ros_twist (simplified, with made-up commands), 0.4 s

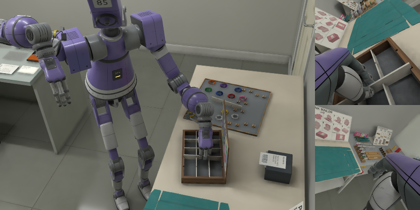R 431 -321 572, 0 0 -100, 100 0 0, 96, tips 15 -12 123, 21 106 124, 4 106 125, -13 107 122. L 528 215 48, 8 -5 -100, -90 42 -9, 0, tips 14 -40 124, 23 -52 125, 6 -54 125, -10 -43 56. Base. Camera 1574 -434 1397, -71 30 -64, 43 90 -6

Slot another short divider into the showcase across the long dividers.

right_twist: {linear: {x: 0.000, y: 0.000, z: 0.000}, angular: {x: 0.00, y: 0.00, z: 0.00}}
right_gripper: {position: 0.096}
right_thumb: {thumb_x: 0.000, thumb_y: 0.000, thumb_z: 0.000}
right_index: {index_x: 0.000, index_y: 0.000, index_z: 0.000}
right_middle: {middle_x: 0.000, middle_y: 0.000, middle_z: 0.000}
right_ring: {ring_x: 0.000, ring_y: 0.000, ring_z: 0.000}
left_twist: {linear: {x: 0.004, y: 0.001, z: -0.007}, angular: {x: 0.00, y: 0.00, z: 0.00}}
left_gripper: {position: 0.000}
left_thumb: {thumb_x: 0.000, thumb_y: 0.000, thumb_z: 0.000}
left_index: {index_x: 0.000, index_y: 0.000, index_z: 0.000}
left_middle: {middle_x: 0.000, middle_y: 0.000, middle_z: 0.000}
left_ring: {ring_x: 0.000, ring_y: 0.000, ring_z: 0.000}
cmd_vel: {linear: {x: 0.000, y: 0.000}, angular: {z: 0.000}}
